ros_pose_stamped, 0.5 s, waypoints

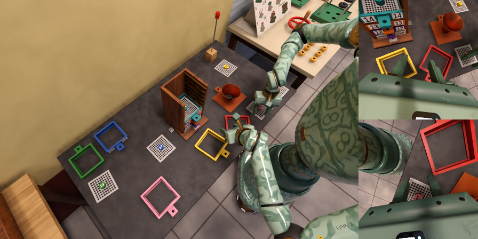R 263 -160 66, -2 24 -97, 100 4 -1, 47. L 425 -9 133, 30 -57 -77, -88 -47 0, 54. Base. Camera 564 385 895, 10 -46 -88, -98 -19 -1
right_pose: {position: {x: 0.2629, y: -0.1601, z: 0.0657}, orientation: {x: -0.689, y: -0.714, z: -0.079, w: 0.093}}
right_gripper: {position: 0.0469}
left_pose: {position: {x: 0.4255, y: -0.0091, z: 0.1328}, orientation: {x: 0.804, y: -0.486, z: 0.294, w: 0.175}}
left_gripper: {position: 0.0536}
base: {forward: 0.0000, left: 0.0000, turn_left: 0.000}

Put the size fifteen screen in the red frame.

right_pose: {position: {x: 0.1913, y: -0.2890, z: 0.0656}, orientation: {x: -0.722, y: -0.691, z: -0.023, w: 0.036}}
left_pose: {position: {x: 0.3408, y: 0.0050, z: 0.0620}, orientation: {x: 0.717, y: -0.606, z: 0.265, w: 0.221}}
